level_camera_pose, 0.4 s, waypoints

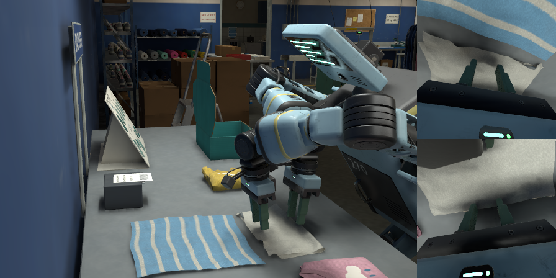R 232 480 1089, -10 99 -4, -30 1 95, 40. L 134 481 1059, 12 99 3, -30 1 95, 40. Base. Camera 515, 0 24 97, 100 0 0
R558620522490599496470501595040 L534620515512599503470501595040 B500500500

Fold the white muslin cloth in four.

R556625522 L534626514511599503469500595040
